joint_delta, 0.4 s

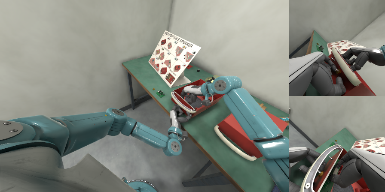R joints 72 9 -51 71 59 -70 -17, 617 7 50, 1 0 -100, 49 87 1, 8, tips 13 32 124, 15 65 125, 7 45 63. L joints 56 8 -95 82 131 90 18, 578 -11 37, 86 -51 7, -51 -86 -1, 11, tips 18 -29 106, 17 -66 108, 6 -45 68. Torso joints 205. Base. Head 29 46. Camera 182 38 479, 61 33 -72, 48 -88 0

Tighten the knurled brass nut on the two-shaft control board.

R493496495494500504497492t508543476i510456475m500500500 L518509504542515513471499t500500500i500503499m500501504 B500500500
